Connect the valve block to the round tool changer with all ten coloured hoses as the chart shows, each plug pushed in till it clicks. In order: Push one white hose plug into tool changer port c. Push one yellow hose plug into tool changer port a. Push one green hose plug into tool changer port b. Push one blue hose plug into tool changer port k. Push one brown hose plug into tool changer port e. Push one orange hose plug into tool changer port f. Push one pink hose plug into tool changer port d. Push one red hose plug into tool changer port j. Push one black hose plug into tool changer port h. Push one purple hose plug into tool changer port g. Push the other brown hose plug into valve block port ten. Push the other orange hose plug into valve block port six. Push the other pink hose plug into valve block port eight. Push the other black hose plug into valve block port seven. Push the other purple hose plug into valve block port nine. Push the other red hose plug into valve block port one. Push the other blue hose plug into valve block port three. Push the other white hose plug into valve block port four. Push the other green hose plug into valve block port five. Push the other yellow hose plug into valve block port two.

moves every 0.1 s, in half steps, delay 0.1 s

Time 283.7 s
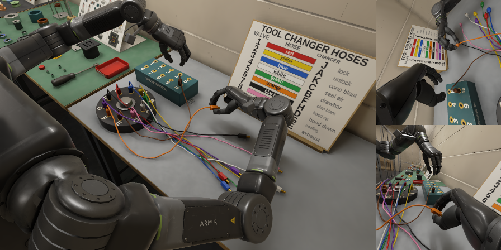C547 R523635399433570524486457589014t516534623i524563625m507563625r490543556l478542551e529626298 L490612434515595527408504539026t515474624i524432625m506433625r490460566l479461560e389593430

R480486519500528532500 L486462486504542500500
R479486517500528532500 L488462487503542501500
R479486517499528530500 L488462487503542501500
R477486518499528530500 L487464488503540501500
R477484518499526530500 L490464485504540500500e517478500
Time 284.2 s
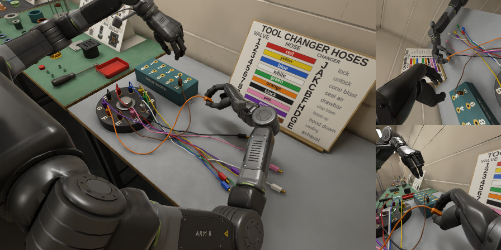C547 R518631404424551541519458589014t516534623i524563625m507563625r490543556l478542551e525634293 L488603431524594523427502569026t515474624i524432625m506433625r490460566l479461560e391590430

R477486518500526532500 L499468477504540500500e525478499
R479486517502528532500 L513474467503538501500
R477488518500528532500 L531496453501524502500
R477484518499528530500 L546510447500510500500
R477486518499528530500 L542516455
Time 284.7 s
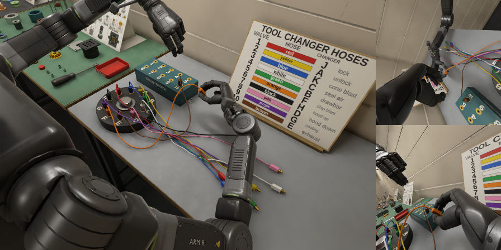C547 R513628410425531558549468581014t516534623i524563625m507563625r490543556l478542551e520639289 L493600422529594518446500584026t515474624i524432625m506433625r490460566l479461560e400587429

R477486518499528530500 L529510469
R475486519500526532500 L511502485
R473484519499526530500 L502500495502500499500
R471484520500526532500
R473484519500528532500
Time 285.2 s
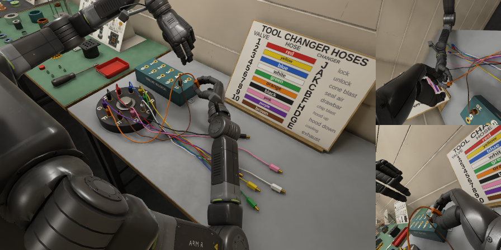C547 R508624415433514573570482569014t516534623i524563625m507563625r490543556l478542551e514644289 L497602419529594518446500584026t515474624i524432625m506433625r490460566l479461560e403588428

R477488518499526530500
R482488514499524524500
R487492512499516518500t501506499i499496499m499496499e421524529
R492496507498512512500e457510517
R496496501500506506500e485502506
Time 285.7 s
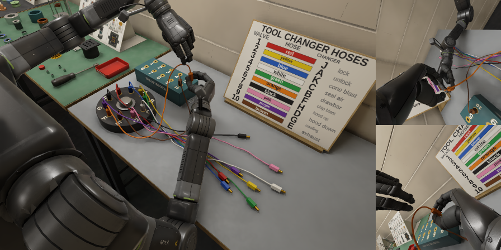C547 R504621420446501584584499554014t516534624i523562625m506562625r490543556l478542551e490655297 L496602419529594519446500584026t515474624i524432625m506433625r490460566l479461560e403587428

hold
hold
hold
L503506497
Rt501508498i500496499 L508518499
